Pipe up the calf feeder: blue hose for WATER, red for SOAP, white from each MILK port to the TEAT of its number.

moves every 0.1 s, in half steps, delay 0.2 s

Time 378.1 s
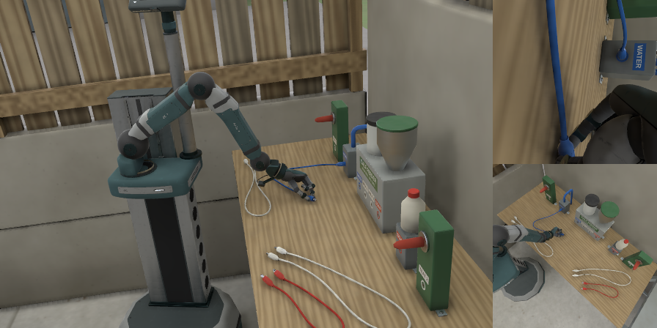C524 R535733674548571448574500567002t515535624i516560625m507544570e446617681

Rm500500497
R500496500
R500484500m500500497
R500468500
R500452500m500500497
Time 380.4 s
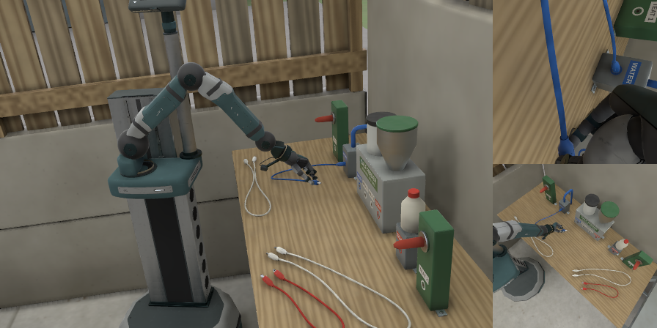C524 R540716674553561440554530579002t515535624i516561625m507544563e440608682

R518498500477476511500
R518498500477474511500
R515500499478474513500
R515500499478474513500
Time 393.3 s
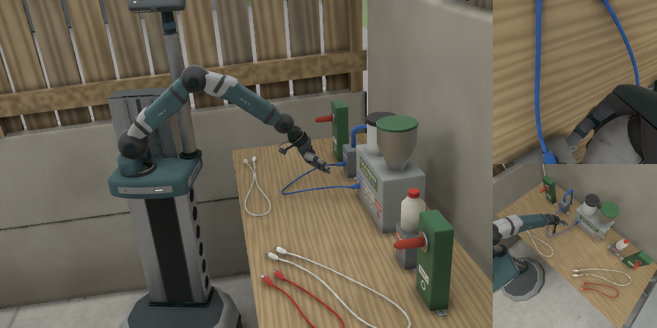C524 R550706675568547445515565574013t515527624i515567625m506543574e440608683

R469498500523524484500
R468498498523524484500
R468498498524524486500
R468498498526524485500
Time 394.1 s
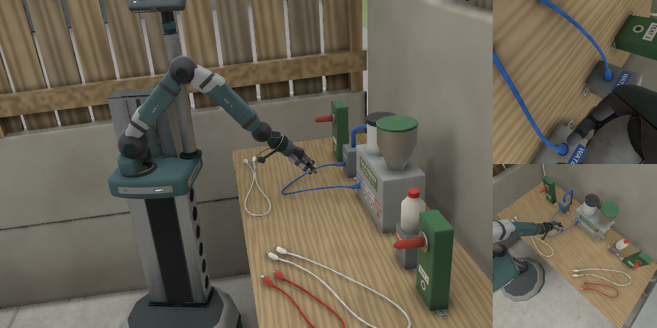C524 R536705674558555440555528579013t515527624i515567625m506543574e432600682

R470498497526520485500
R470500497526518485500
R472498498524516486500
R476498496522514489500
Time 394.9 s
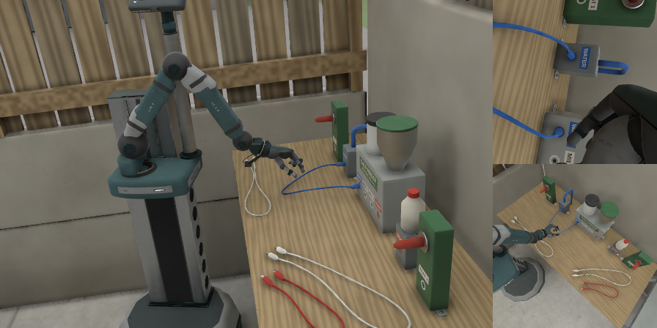C524 R525705673555564447574491566013t515527624i515567625m506543574e428597681

hold
B502500501
B507500502
B514500505
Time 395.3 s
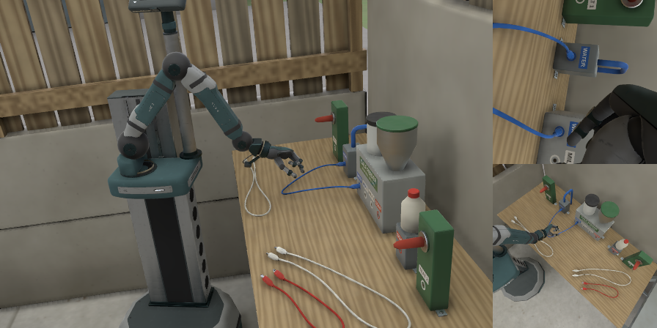C524 R525705673555564447574491567013t515527624i515567625m506543574e428597681

B522500508
B529500510
B536500512
B542501515
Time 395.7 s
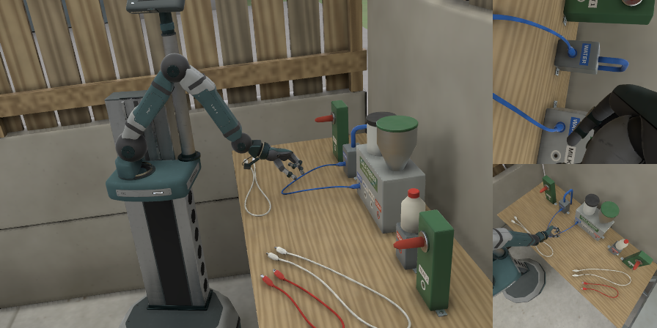C524 R524705666557564448572491568013t515527624i515567625m506543574e427597673

B547501518
B552501518
B557501518
B562501520
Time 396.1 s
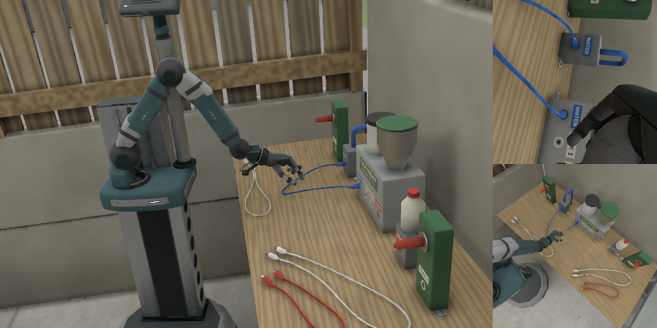C524 R523705655559564451569491572013t515527624i515567625m506543574e425597656

B565501522
B568502524
B570502525
B572502524
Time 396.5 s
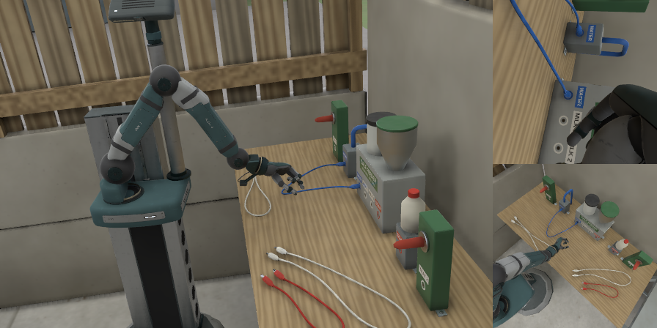C524 R522705637562564455564491576013t515527624i515567625m506543574e425597631

B572502523
B572502523
R499500503 B572501523
B570501523
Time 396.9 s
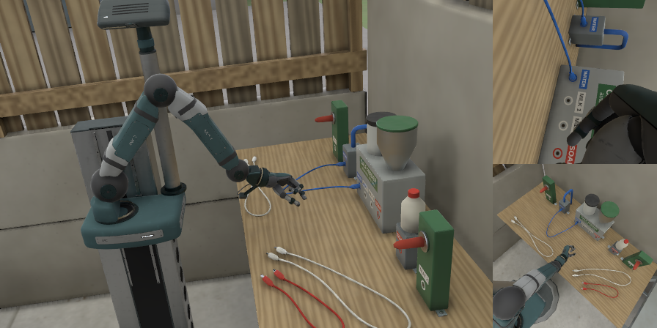C524 R522705617565564460558491581013t515527624i515567625m506543574e426597604

B567502524
B565502524
B561501520
B556501517
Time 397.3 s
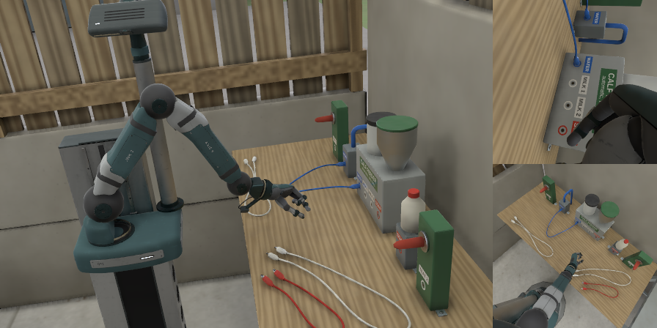C524 R524705596568564465552491585013t515527624i515567625m506543574e429597578

R500500500 B552501518
B547501516
B541501513
B534501511
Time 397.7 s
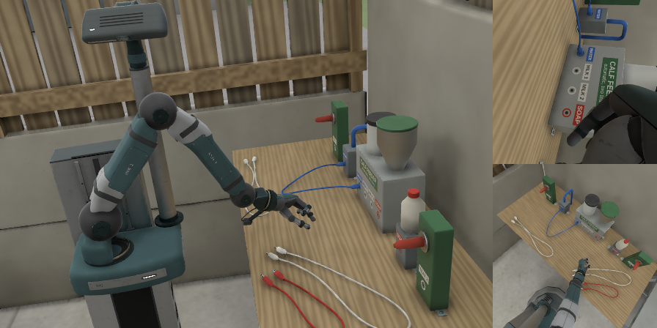C524 R526705583570564468548491588013t515527624i515567625m506543574e432597558

B527501509
B521500506
B514500504
B507500503
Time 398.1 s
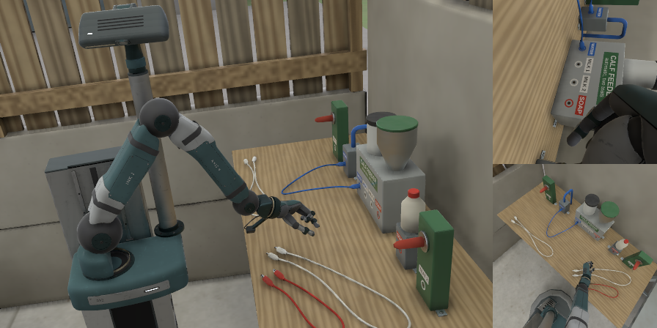C524 R528705575571564470545491589013t515527624i515567625m506543574e435597547

hold
hold
hold
hold
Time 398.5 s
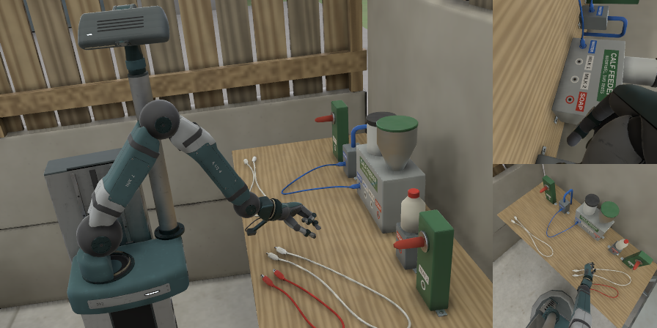C524 R528705573571564470545491589013t515527624i515567625m506543574e435597545

R482500495506504508500 B500500500
R463500489512510516500
R452498484516514523500
R446500482518516527500
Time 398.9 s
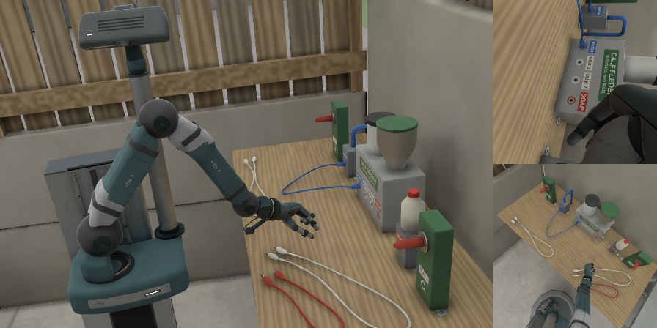C524 R523706572564571471550490586013t515527624i515567625m506543574e433595545

R445502483519518529500
R444502481516520528500
R444500481516520528500
R446500482516522528500
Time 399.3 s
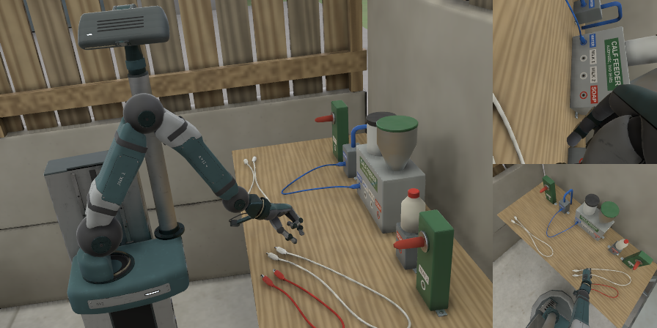C524 R510706568544586474563491577013t515527624i515567625m506543574e425590541

R446504482515522526500
R448508481514522524500
R453516481511522523500
R459528485510520520500
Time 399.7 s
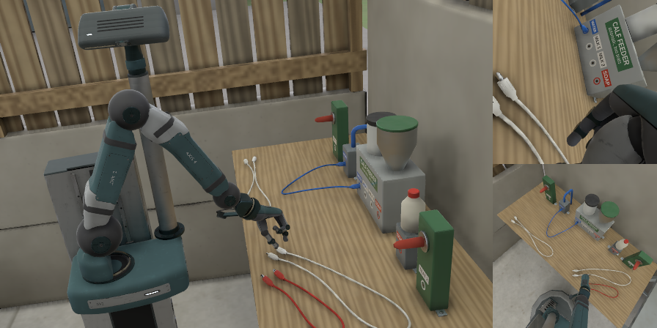C524 R499708565526594478575495566013t515527624i515567625m506543574e418587539

R476542492506512513500
R492550497
R499534498
hold
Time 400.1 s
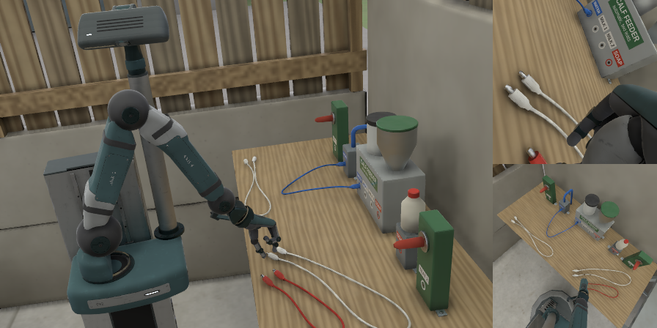C524 R493717563514597480581500558013t515527624i515567625m506543574e422588539

hold
hold
R513516494500502500500
R524530486500506500500
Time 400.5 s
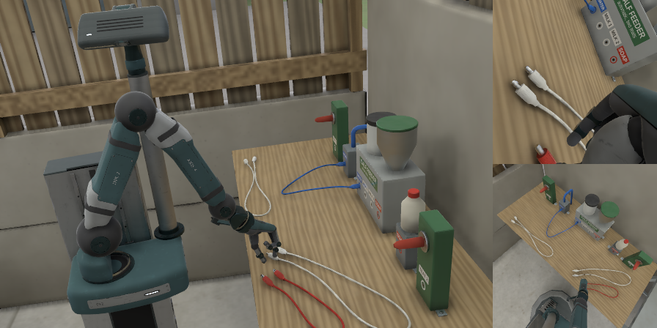C524 R493718563514597480581500558013t515527624i515567625m506543574e423589540

R531538482500506500500
R529540481500506500500
R520540486
R512536492500502500500
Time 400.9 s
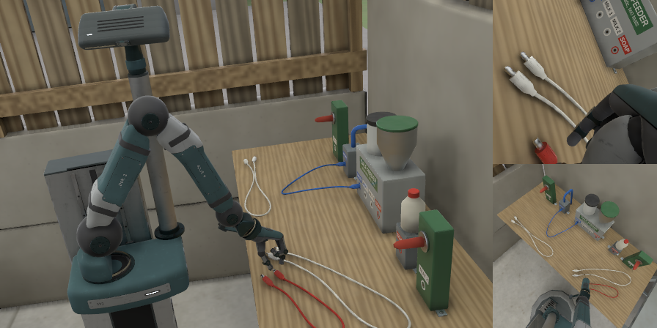C524 R499726559513597480584500554013t515527624i515567625m506543574e432594541

R504530496
R501524497
R499514498
hold
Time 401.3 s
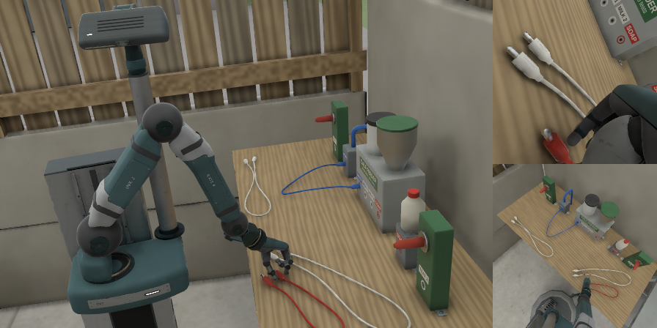C524 R500733558513597479584501554013t515527624i515567625m506543574e438599542

hold
Rt500504500i500495500
hold
Ri500495500
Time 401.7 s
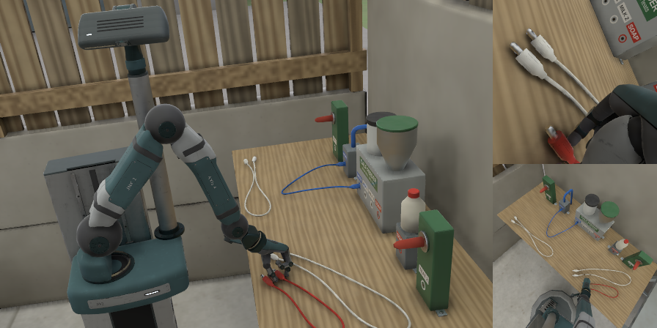C524 R500733558513597479584500554011t515528624i515565626m506543574e439599542

Rt500503501i501494500
Rt500503501i501494500
Rt500504500i501496500
Rt500505498i501493498
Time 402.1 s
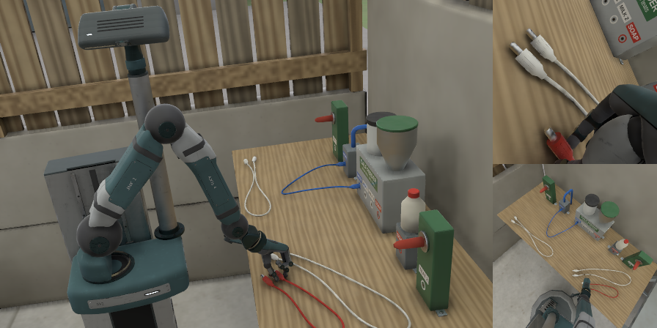C524 R500732558513597479584500554006t515531625i516560626m506544574e439599542

Rt501516494i502483493m500500497
Rt503525490i505474488
Rt503528488i505473487m500500497
Rt503528488m500500497
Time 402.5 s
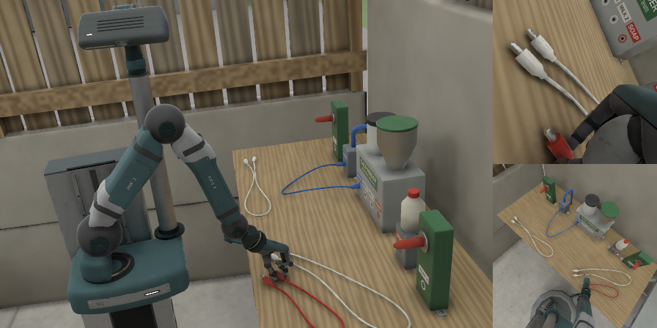C524 R500733558513597479584500554004t515532624i516558625m506544572e439599542

Rm500500497
Rt503527489i505473487m500500497
Rm500500497
hold
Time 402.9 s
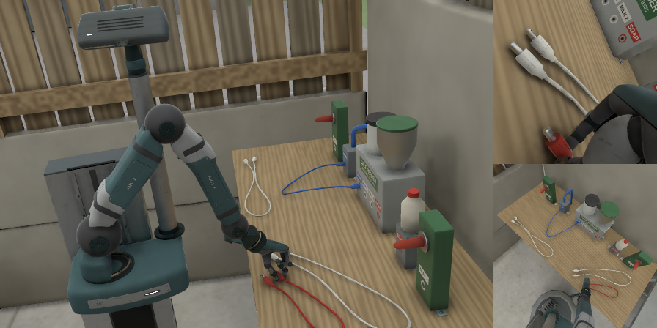C524 R500733558513597479584500554003t515533624i516558625m506544568e439599542

Rm500500497
R500498500
R500484500m500500497
R500466500
R500450500
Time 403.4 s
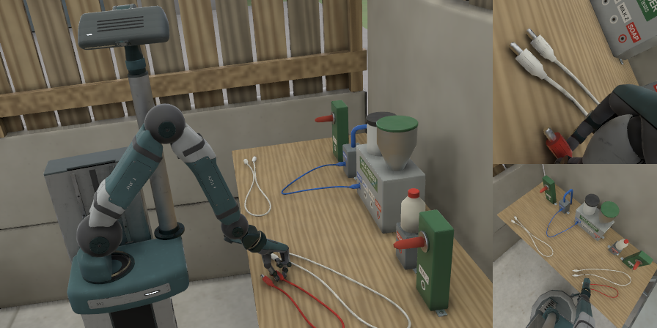C524 R500732558513597479584501554003t515533624i516558625m506544565e437598541

R500442500m500501498
R500442500
R500452500
R500474500
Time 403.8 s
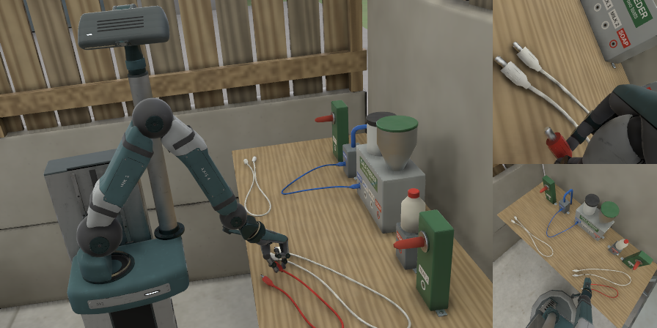C524 R500721558513597479584500554003t515533624i516558625m507545563e428592539

R502492499
hold
hold
R512502501504508504500
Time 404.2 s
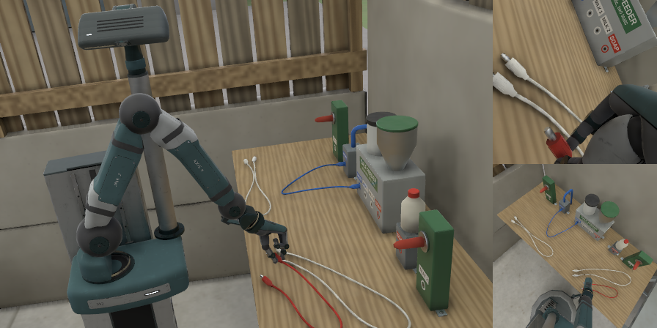C524 R500716558513597479584500554003t515533624i516558625m507545562e426590538

R526504503508516512500
R538504506510522515500
R544504507512526516500
R546506507513528518500
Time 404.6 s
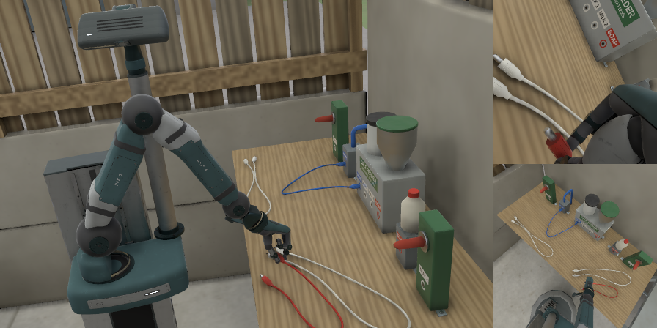C524 R505717559504599484589504545003t515533624i516558625m507545562e429592539

R547508506512530521500
R550508507512530519500
R549508505511530517500
R547508506509530518500
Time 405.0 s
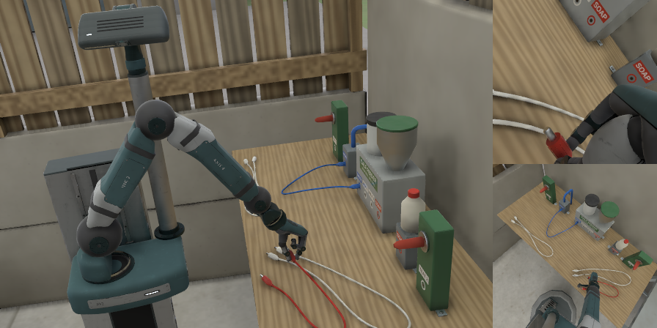C524 R513719561488599493595513528003t515533624i516558625m507545562e437598540

R547508506509530518500
R547508506509532518500
R547508506509532518500
R547508506506532517500
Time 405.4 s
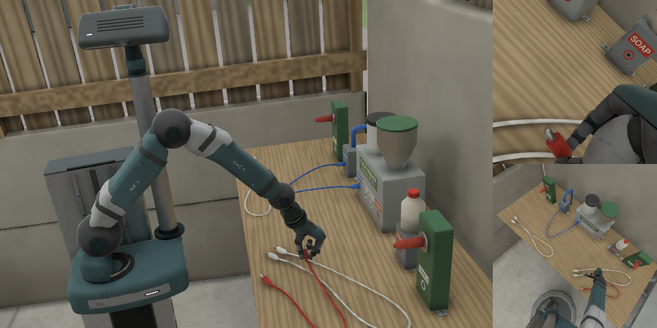C524 R524721563472596506596527505003t515533624i516558625m507545562e446605541

R547508506506532517500
R552512510506532517500
R554516520503530516500
R552524541502518513500
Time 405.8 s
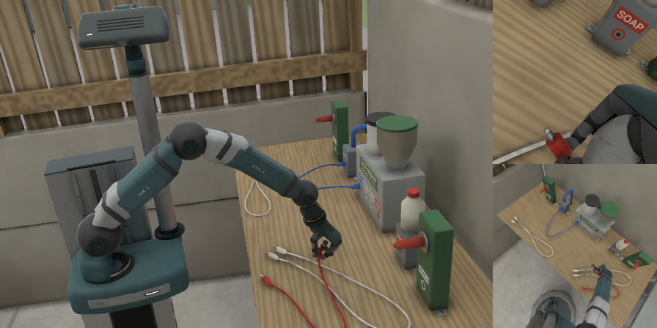C524 R535722565462591519590541484003t515533624i516558625m507545562e455616542

R544530558501504506500
R534530564501496502500
R526524556500494500500
R519514547501494497500
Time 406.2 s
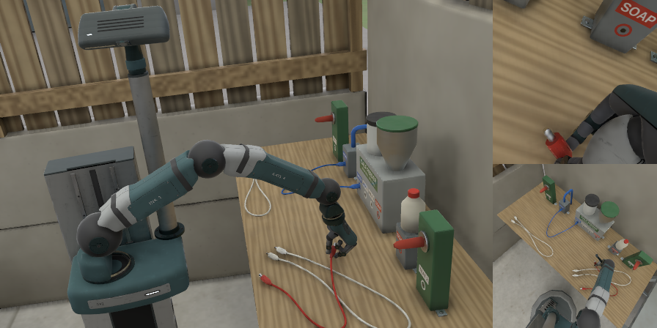C524 R544728576457588522586547478003t515533624i516558625m507545562e463632547

R515508535501494497500t503521492i504480491
R508502521t501507498i501493498
Rt500499500i499501500
R500498500500500500500t500497500i497503500
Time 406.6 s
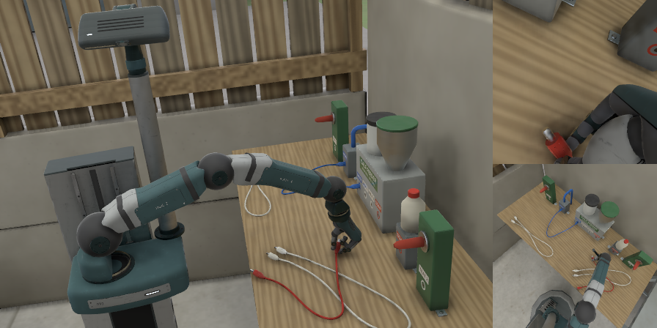C524 R548731584457588520587546482004t516533624i519559626m507545562e464640551

Rt500495500i499504500
Rt499494500i499507499m500499505
Rt499496500m500499504
Ri500504500m500499508
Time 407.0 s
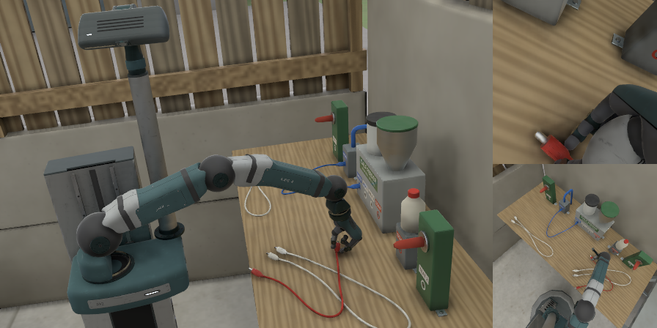C524 R548731584457588520587547482009t516529624i516562626m507545562e464640551

R498496501m500500503
R498474501m500498504
R499450498503504496500i500499500m500499504
R496452497506510486500
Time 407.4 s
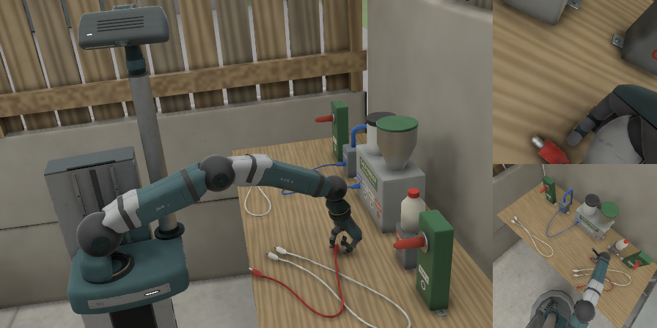C524 R548728584457588520587547482014t515526624i516568626m507543569e464639551

R494466496511514477500t500501500
R490480498514518473500m500501502
R490488498514518473500
R491490495516518474500
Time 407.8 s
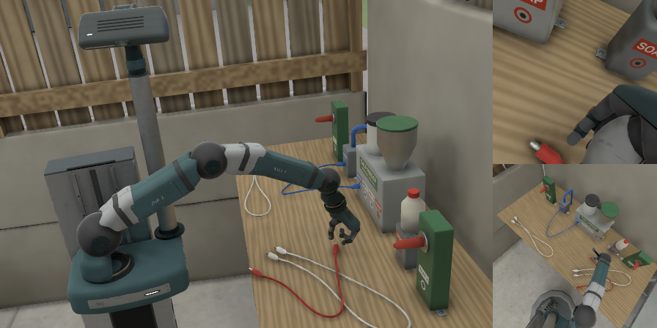C524 R547721584470591529590537477013t515526624i515567625m507543573e458624549

R491492495516518474500
R492492497518516473500
R492494497518516473500
R490494498521516474500
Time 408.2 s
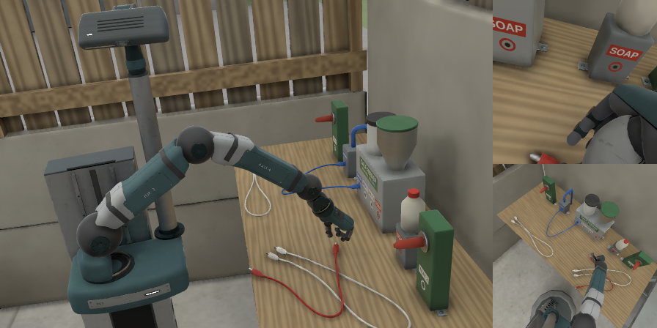C524 R546719584496590544592520467013t515527624i515567625m507543574e452615547

R490494498521516474500
R492494497521514474500
R495494498520512477500
R493496499517510480500
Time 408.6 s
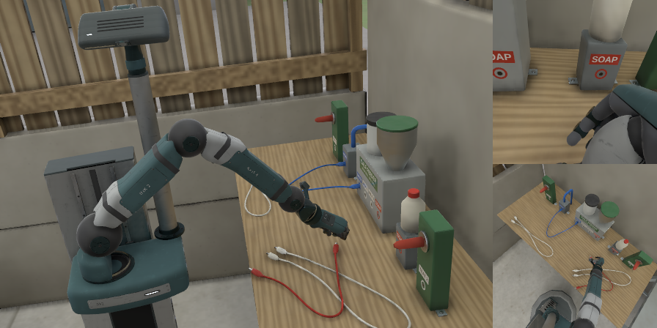C524 R545717584516582555591510460013t515527624i515567625m507543574e449611546

R493496499515508481500
R496498500514506484500
R497500499512506488500
hold
